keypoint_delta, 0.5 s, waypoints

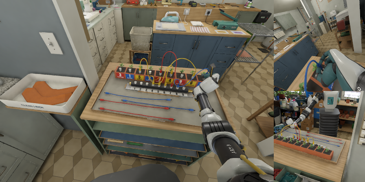R 497 517 664, -8 44 89, 100 0 9, 2, tips 18 34 106, 19 57 108, 7 46 62, -10 43 55, -22 42 50. Base. Head -12 45. Camera 644, 0 72 69, 100 0 0

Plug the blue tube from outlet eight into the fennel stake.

R500508500504502500495502500t501509496i501490494m500500500r500501500l501500500 B500500500
